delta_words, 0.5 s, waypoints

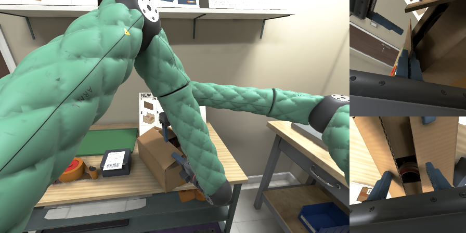R -5 391 604, 1 100 1, -83 1 -56, 70. L 0 427 509, -62 2 78, 28 94 20, 3. Base. Camera 573, 0 44 90, 100 0 0

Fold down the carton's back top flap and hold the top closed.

R left 47 down 21 away 52 tipleft 1 close 1 L right 1 down 1 cw 1 close 2 B500500500
